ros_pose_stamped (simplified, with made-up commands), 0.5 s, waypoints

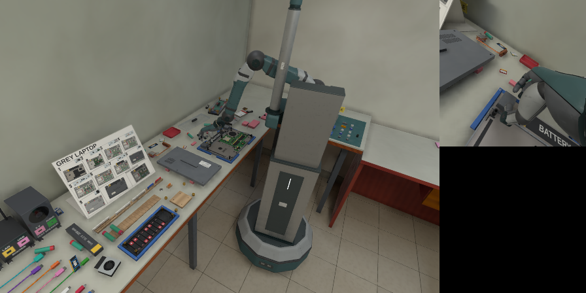R -71 557 844, -26 5 -96, 15 99 1, 18, tips 17 23 107, 17 68 107, 6 43 75. Base. Camera -1257 81 1737, 77 24 -58, 34 -94 5
pose: {position: {x: -0.0706, y: 0.5566, z: 0.8435}, orientation: {x: -0.074, y: -0.988, z: -0.015, w: 0.132}}
gripper: {position: 0.0177}
thumb: {thumb_x: 0.0169, thumb_y: 0.0227, thumb_z: 0.1067}
index: {index_x: 0.0172, index_y: 0.0677, index_z: 0.1075}
middle: {middle_x: 0.0065, middle_y: 0.0432, middle_z: 0.0745}
base: {forward: 0.0000, left: 0.0000, turn_left: 0.000}

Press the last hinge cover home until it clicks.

pose: {position: {x: -0.0704, y: 0.5568, z: 0.8451}, orientation: {x: -0.009, y: -0.996, z: -0.010, w: 0.083}}
gripper: {position: 0.0071}
thumb: {thumb_x: 0.0178, thumb_y: 0.0289, thumb_z: 0.1061}
index: {index_x: 0.0187, index_y: 0.0583, index_z: 0.1077}
middle: {middle_x: 0.0065, middle_y: 0.0432, middle_z: 0.0747}
